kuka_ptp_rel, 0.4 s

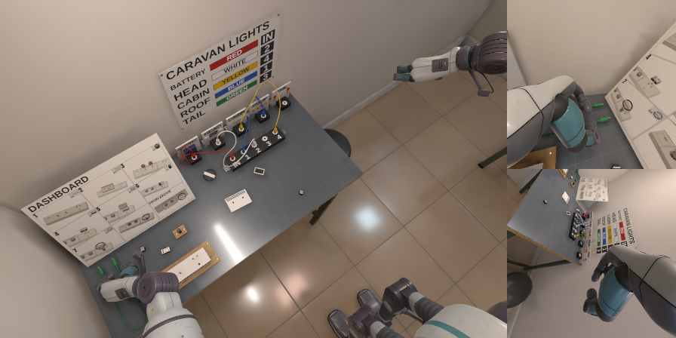R joints 112 78 -90 121 72 -43 -26, 688 -334 1089, 52 -24 -82, 42 91 0, 8, tips 24 38 133, 26 79 135, 9 55 93. L joints 34 72 -29 87 18 -56 137, 689 773 830, 61 3 -79, 5 -100 0, 9, tips 24 -37 133, 26 -79 136, 9 -54 93. Torso joints 482. Base. Camera 366 461 1911, 34 -22 -92, -53 -85 0

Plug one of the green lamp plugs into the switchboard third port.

R: PTP_REL {A1 -0.01, A2 -0.07, A3 -0.01, A4 -0.06, A5 -0.01, A6 -0.01, A7 0.01}
L: PTP_REL {A1 0.32, A2 -1.20, A3 -0.12, A4 -1.26, A5 -0.79, A6 0.50, A7 -0.38}
L: GRIP(8.7)
